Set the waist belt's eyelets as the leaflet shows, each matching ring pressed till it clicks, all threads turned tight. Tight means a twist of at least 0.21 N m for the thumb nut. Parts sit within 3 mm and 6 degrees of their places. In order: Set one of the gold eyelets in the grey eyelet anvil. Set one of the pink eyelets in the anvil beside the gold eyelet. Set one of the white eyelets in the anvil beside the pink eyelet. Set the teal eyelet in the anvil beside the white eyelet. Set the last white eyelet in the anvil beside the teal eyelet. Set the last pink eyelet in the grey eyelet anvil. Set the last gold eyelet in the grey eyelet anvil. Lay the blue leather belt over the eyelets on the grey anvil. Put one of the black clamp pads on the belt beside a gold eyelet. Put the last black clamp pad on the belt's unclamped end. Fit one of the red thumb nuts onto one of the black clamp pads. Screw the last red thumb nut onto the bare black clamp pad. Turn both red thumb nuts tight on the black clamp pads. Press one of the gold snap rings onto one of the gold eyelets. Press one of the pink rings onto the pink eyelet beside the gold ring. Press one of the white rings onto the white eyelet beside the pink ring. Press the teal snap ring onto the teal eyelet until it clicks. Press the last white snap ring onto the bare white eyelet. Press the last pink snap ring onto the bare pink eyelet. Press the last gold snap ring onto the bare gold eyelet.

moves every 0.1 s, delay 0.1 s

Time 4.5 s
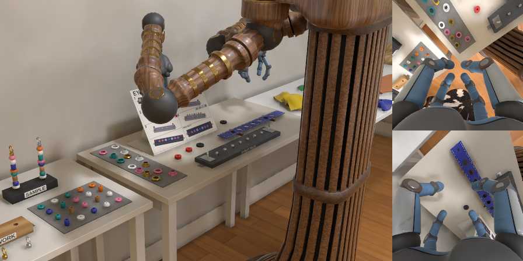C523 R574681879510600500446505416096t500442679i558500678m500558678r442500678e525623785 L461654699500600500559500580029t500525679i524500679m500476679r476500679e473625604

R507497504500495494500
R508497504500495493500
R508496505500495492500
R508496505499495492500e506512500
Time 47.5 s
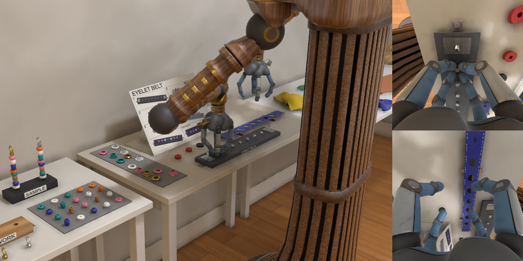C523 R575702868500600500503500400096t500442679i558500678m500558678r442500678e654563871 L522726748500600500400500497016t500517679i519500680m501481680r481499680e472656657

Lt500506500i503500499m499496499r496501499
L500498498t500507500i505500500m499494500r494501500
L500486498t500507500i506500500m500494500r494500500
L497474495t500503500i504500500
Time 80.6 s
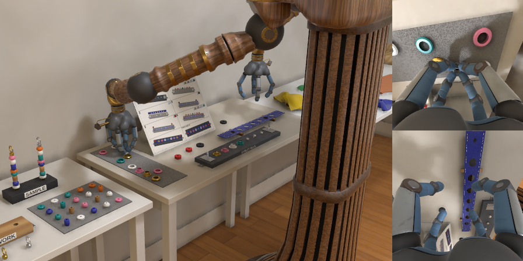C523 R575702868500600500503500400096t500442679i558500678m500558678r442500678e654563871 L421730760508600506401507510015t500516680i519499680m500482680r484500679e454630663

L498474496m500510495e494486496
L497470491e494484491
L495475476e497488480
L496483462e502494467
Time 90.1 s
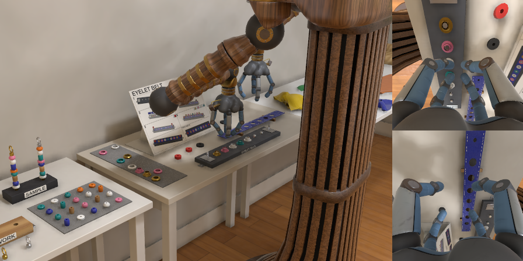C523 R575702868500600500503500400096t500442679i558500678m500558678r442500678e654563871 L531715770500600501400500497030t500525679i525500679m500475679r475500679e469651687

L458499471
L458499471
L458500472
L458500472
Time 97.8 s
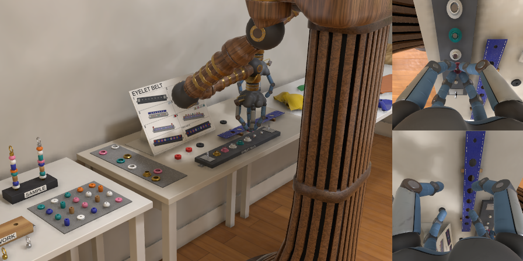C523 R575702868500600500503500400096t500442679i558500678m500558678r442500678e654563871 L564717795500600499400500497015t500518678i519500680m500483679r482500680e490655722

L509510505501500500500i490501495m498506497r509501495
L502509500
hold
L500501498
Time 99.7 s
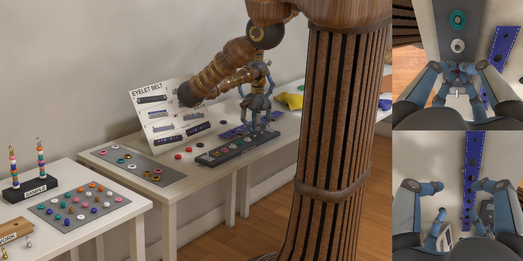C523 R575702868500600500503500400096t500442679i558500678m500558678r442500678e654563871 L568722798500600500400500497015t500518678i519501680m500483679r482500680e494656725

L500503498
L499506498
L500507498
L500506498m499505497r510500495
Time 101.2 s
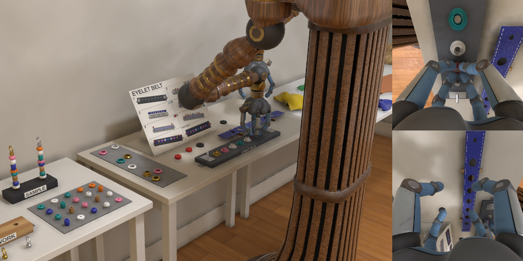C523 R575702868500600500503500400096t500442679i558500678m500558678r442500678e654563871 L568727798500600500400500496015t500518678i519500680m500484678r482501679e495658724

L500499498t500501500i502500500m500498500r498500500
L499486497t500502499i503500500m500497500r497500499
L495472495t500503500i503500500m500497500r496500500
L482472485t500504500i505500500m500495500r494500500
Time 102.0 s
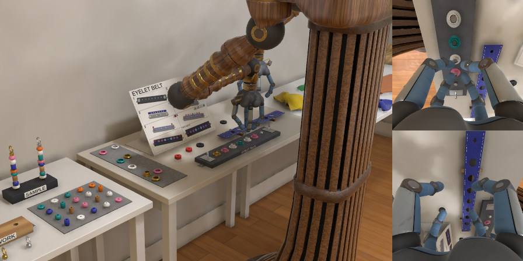C523 R575702868500600500503500400096t500442679i558500678m500558678r442500678e654563871 L556715789500600501400500497028t500524679i525501680m500476678r475501679e483655714

L459500467499501500500
L459500466
L459500466499501501500
L459500466499502501500
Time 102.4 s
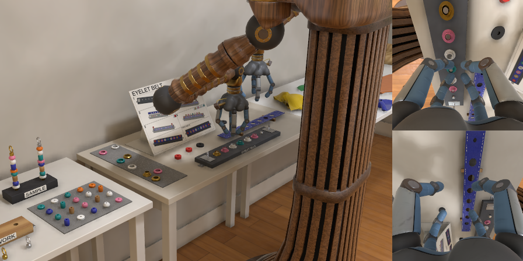C523 R575702868500600500503500400096t500442679i558500678m500558678r442500678e654563871 L538715774500600501400500499029t500524679i525500679m500475679r475500679e471652693

L458500466
L459500466499501500500
L459500467
L459499467499501500500
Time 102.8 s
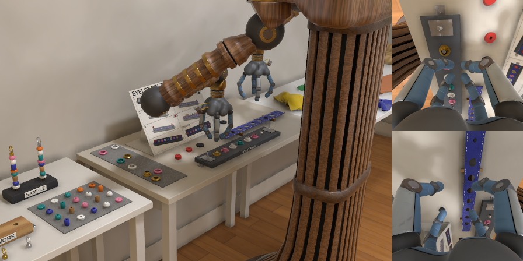C523 R575702868500600500503500400096t500442679i558500678m500558678r442500678e654563871 L519715760500600501400500501029t500524679i525500679m500475679r475500679e463646671

L460499467
L459500467500501500500
L459500466
L459499466500501500500
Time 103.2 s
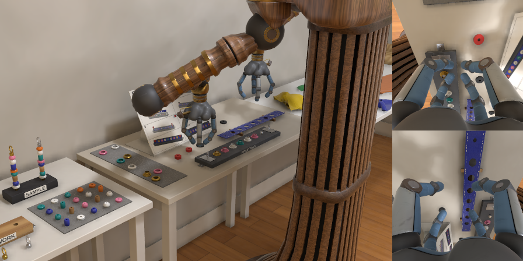C523 R575702868500600500503500400096t500442679i558500678m500558678r442500678e654563871 L501715745500600501400500502029t500524679i525500679m500475679r475500679e459637650

L460499467
L459500467499501501500
L459500467499501501500
L459500467500501500500
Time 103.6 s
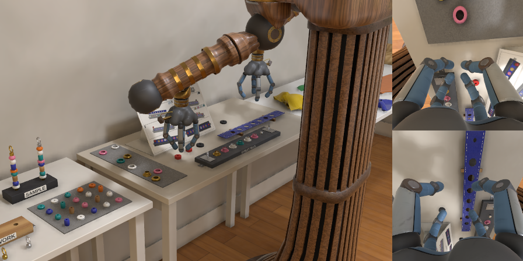C523 R575702868500600500503500400096t500442679i558500678m500558678r442500678e654563871 L482715731500600500400500504029t500524679i525500679m500475679r475500679e459627630

L460499467500501500500
L459500467500501500500
L460502468500501500500
L464506471500501501500
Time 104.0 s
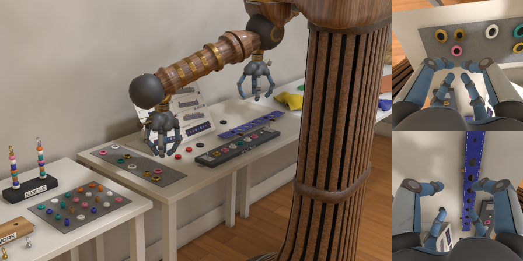C523 R575702868500600500503500400096t500442679i558500678m500558678r442500678e654563871 L464715717501600500400501506029t500524679i525500679m500475679r475500679e462618615

L471510476
L484514486
L496515495
L501509500
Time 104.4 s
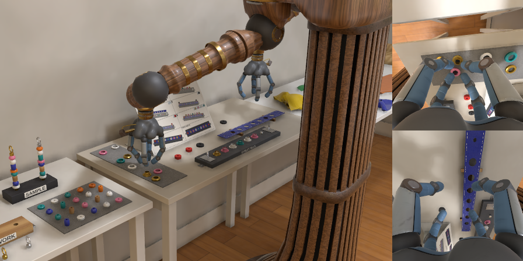C523 R575702868500600500503500400096t500442679i558500678m500558678r442500678e654563871 L451718707500600500400500507029t500525679i525500679m500475679r475500679e466615609

hold
hold
hold
hold
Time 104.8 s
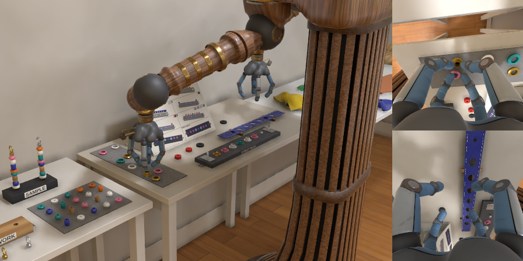C523 R575702868500600500503500400096t500442679i558500678m500558678r442500678e654563871 L451722707500600500400500507029t500525679i525500679m500475679r475500679e466617609

L501505499
L501511499
L500513499
L501513500
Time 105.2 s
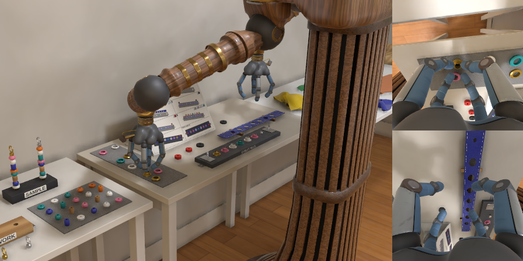C523 R575702868500600500503500400096t500442679i558500678m500558678r442500678e654563871 L451725707500600500400500507029t500525679i525500679m500475679r475500679e466618610

L501512500
L500509499500500500500t500497500i498500500m500503500r503500500
L501506499t500495500i496500500m500505500r506500500
L501504499i496500500m500505500
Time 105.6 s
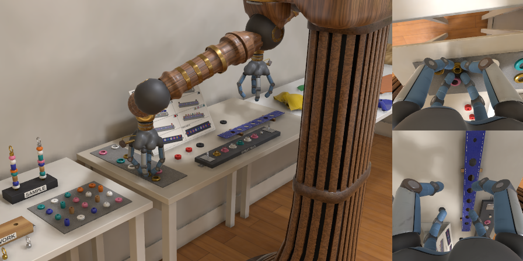C523 R575702868500600500503500400096t500442679i558500678m500558678r442500678e654563871 L451730707500600500400500507027t500523679i524500679m500477679r477500679e466621611

Lt500495500i495500500m500506500r506500499
Lt500495500i495500500m500506499r506500499
L501500499t500499500i495500500m500506499r506500499
Lt500501500i500501500m500507500r501500500
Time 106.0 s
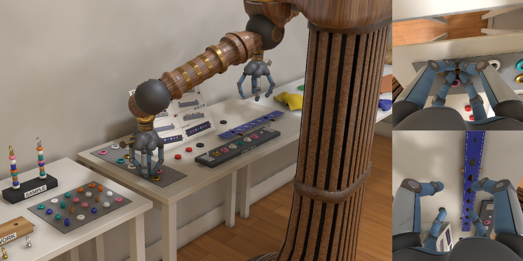C523 R575702868500600500503500400096t500442679i558500678m500558678r442500678e654563871 L451731707500600500400500507017t500519680i520500679m500481680r482500679e467621611

Lt500496498i495500497m500505497r505500497
Lt500492496i491500495m499508495r509500495
L500500499
L501493499
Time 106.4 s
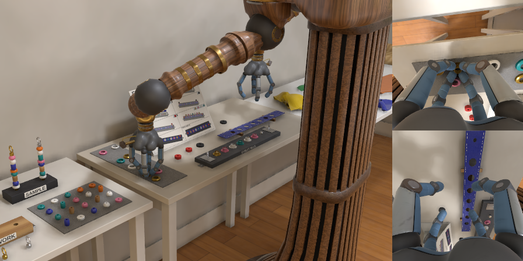C523 R575702868500600500503500400096t500442679i558500678m500558678r442500678e654563871 L451731707500600500400500507017t500519679i520500679m500483679r482500679e467621611

L502485499
L504476501
L507472505
L518476514
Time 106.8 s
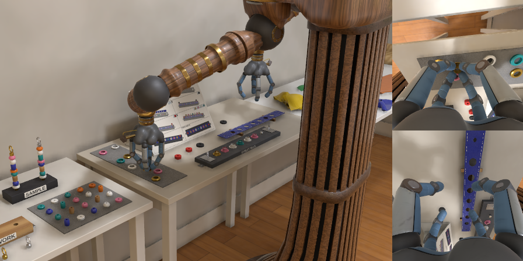C523 R575702868500600500503500400096t500442679i558500678m500558678r442500678e654563871 L452723707500600500400500507016t500518679i520500679m500482680r482499679e466618610

L530483523
L536490529500499500500
L540496531
L541499531500499500500
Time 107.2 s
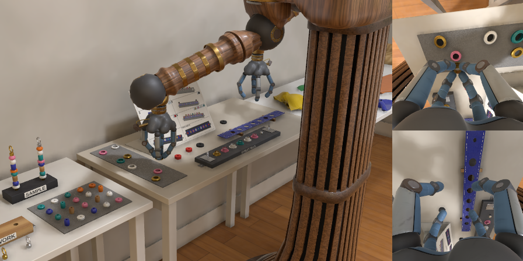C523 R575702868500600500503500400096t500442679i558500678m500558678r442500678e654563871 L465716718500600500400500506016t500518679i520500679m500482680r482499679e463619615

L541500531
L540500531500499499500
L540499531500499499500
L540499531
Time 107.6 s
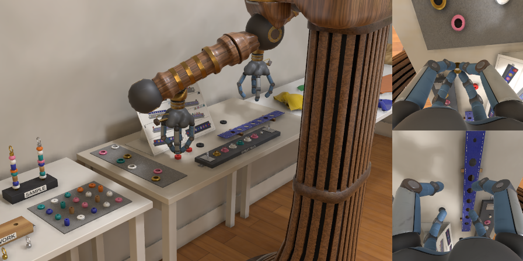C523 R575702868500600500503500400096t500442679i558500678m500558678r442500678e654563871 L483716732500600500400500504016t500518679i520500679m500482680r482499679e459627630

L541500531500499500500
L540500531
L540499531501499500500
L540499530
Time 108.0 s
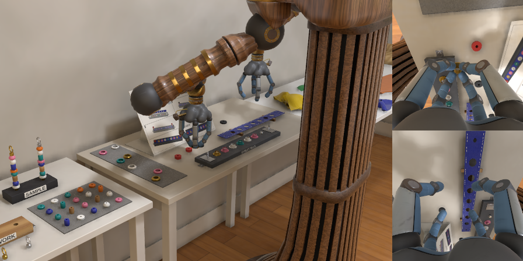C523 R575702868500600500503500400096t500442679i558500678m500558678r442500678e654563871 L501716747500600499400500503016t500518679i520500679m500482680r482499679e459636650

L540500530501499500500
L540500530e514522547
L540499531500499499500e515520547
L540500530
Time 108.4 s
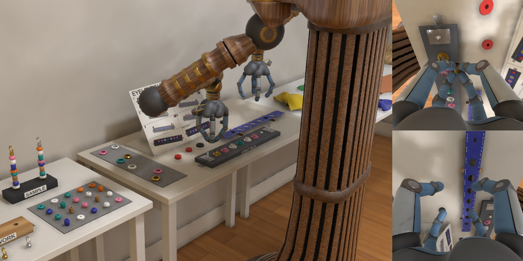C523 R575702868500600500503500400096t500442679i558500678m500558678r442500678e654563871 L519716761500600500400500502016t500518679i520500679m500482680r482499679e463645670

L540500530501499500500
L540499530
L540499530501499500500
L540499531
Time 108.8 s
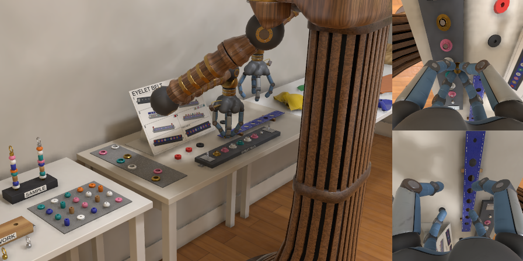C523 R575702868500600500503500400096t500442679i558500678m500558678r442500678e654563871 L535716773500600499400500500016t500518679i520500679m500482680r482499679e471652692

L540500530501499500500
L540499530
L540499530
L539499530501499500500
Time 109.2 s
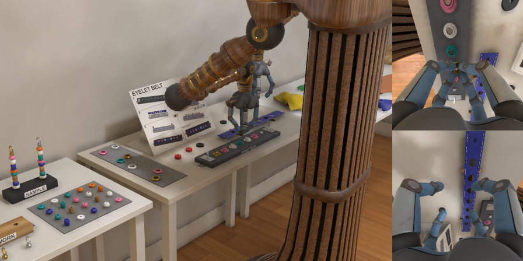C523 R575702868500600500503500400096t500442679i558500678m500558678r442500678e654563871 L555716789500600499400500499016t500518679i520500679m500482680r482499679e483655712

L538500530
L535501527502499499500
L530502523e523495528
L524504518
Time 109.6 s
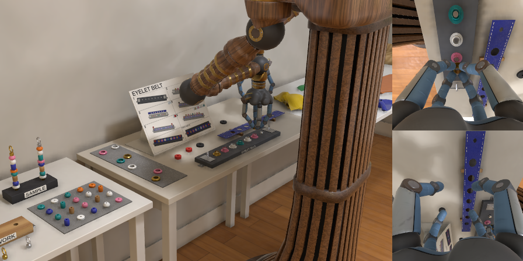C523 R575702868500600500503500400096t500442679i558500678m500558678r442500678e654563871 L572717802500600499400500497016t500518679i520500679m500482680r482499679e496655729

L517507513
L508509506
L501509501
L499505499
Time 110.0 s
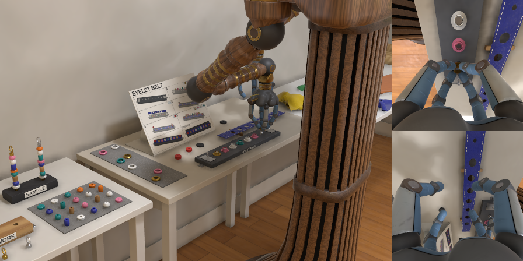C523 R575702868500600500503500400096t500442679i558500678m500558678r442500678e654563871 L578721807500600500400500497016t500518679i520500679m500482680r482499679e503654735

hold
hold
hold
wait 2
L499503499500499501500
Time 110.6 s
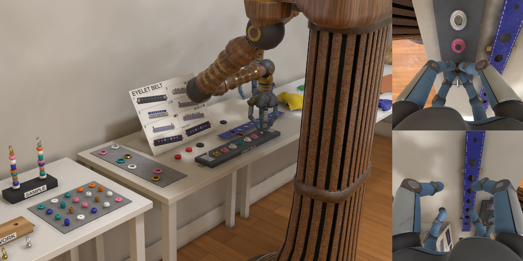C523 R575702868500600500503500400096t500442679i558500678m500558678r442500678e654563871 L578722808501600500400501497016t500518679i520500679m500482680r482499679e503655735

L499506499
L500505499
L500504499
L500504498
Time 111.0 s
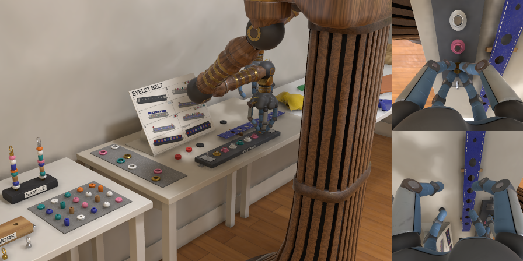C523 R575702868500600500503500400096t500442679i558500678m500558678r442500678e654563871 L578724808500600500400500496016t500518679i520500679m500482680r482499679e503655735

L500504498
L500504498
L500504498
L500503499
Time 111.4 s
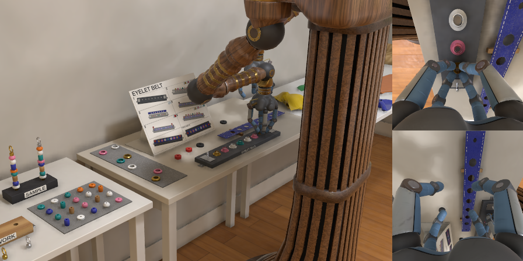C523 R575702868500600500503500400096t500442679i558500678m500558678r442500678e654563871 L577726808500600500400500496016t500518679i520500679m500482680r482499679e504656734

L500502499
hold
hold
Lt500495498i493500496m499507496r507501496
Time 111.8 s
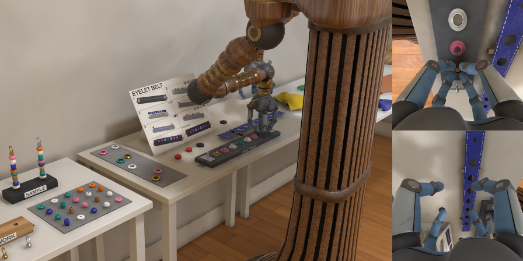C523 R575702868500600500503500400096t500442679i558500678m500558678r442500678e654563871 L577727808500600500400500496016t500518679i520500679m501482680r483499679e504656734

L500500498t500499499i498500498m499502498r501501498
Lt500505499i503500499m499495499r495501499
L500497498t500502500i501500500m500498500r497501500
L499485498t500507500i506501500m500492500r492500500
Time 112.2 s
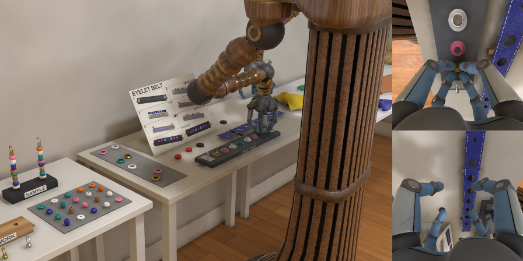C523 R575702868500600500503500400096t500442679i558500678m500558678r442500678e654563871 L577727808500600500400500496021t500521678i521500678m500480678r481500678e504656734

R500499496 L496473496500497500500t500510500i510500500m500489500r489500500
R498505485 L485472490500485500500i509500500m500491500r491500500e489498493
R496512473 L473478484500473500500
R495518463 L464486479500467500500
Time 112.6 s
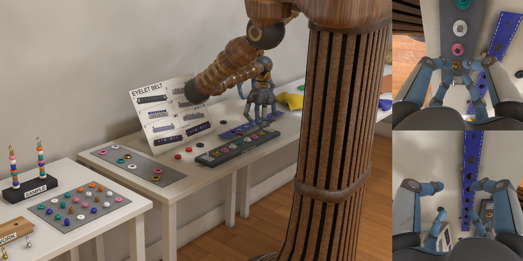C523 R575704864500600500503500400096t500442679i558500678m500558678r442500678e653564872 L573716805500600501402500481040t500530678i530500678m500470679r471500678e500655732

R494521458 L460492476499464500500e478506469
R495522461 L459496476499463500500e469492474
R496521469 L458497477499463501500e466487474
R498519481 L458497476499463500500e470491470
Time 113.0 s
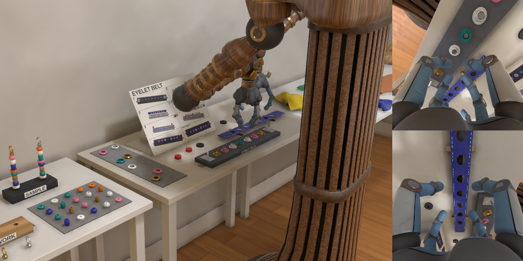C523 R572713847500600500503500400096t500442679i558500678m500558678r442500678e648575874 L555713795500600501426501432042t500531678i531500679m500470679r470500679e490658718

R500514491 L458497475499463500500e471491469
R501507496 L459497475499464500500e478496466
L459497476499464500500e479494465
R500499499 L459497475499463500500e483496464
